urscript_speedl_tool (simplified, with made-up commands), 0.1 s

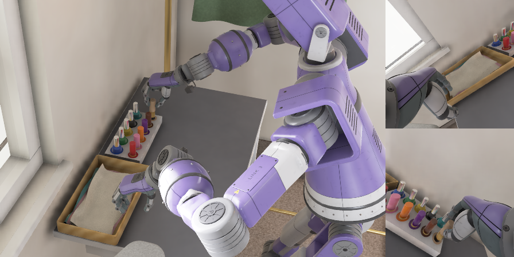R -79 1185 1587, -23 97 6, -94 -24 25, 13, tips 15 33 124, 24 61 125, 6 62 124, -11 43 56. L -100 1162 1100, 0 100 1, 97 1 -25, 42, tips 15 -18 124, 21 -75 125, 4 -75 125, -12 -76 122. Base. Camera 1281, 3 63 78, 100 -4 0

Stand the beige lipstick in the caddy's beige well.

right: speedl(in_tool([0.002, -0.001, 0.008, 0.00, 0.00, 0.00]), a=5)
right: rq_move(255)
right: set_thumb([0.000, 0.000, 0.000])
right: set_index([0.000, 0.000, 0.000])
right: set_middle([0.000, 0.000, 0.000])
right: set_ring([0.000, 0.000, 0.000])
left: speedl(in_tool([0.000, 0.000, 0.000, 0.00, 0.00, 0.00]), a=5)
left: rq_move(144)
left: set_thumb([0.000, 0.000, 0.000])
left: set_index([0.000, 0.000, 0.000])
left: set_middle([0.000, 0.000, 0.000])
left: set_ring([0.000, 0.000, 0.000])
set_base([0.000, 0.000, 0.00])
